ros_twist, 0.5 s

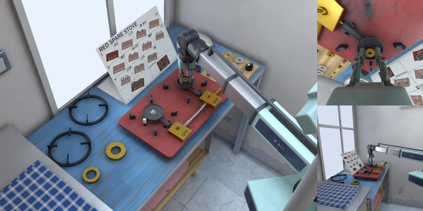R 697 342 101, 0 0 -100, 4 100 0, 25. Base. Camera -433 630 1241, 65 -9 -75, -14 -99 0

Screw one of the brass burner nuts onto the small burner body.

twist: {linear: {x: 0.000, y: 0.000, z: -0.001}, angular: {x: 0.00, y: 0.00, z: -2.08}}
gripper: {position: 0.000}
cmd_vel: {linear: {x: 0.000, y: 0.000}, angular: {z: 0.000}}
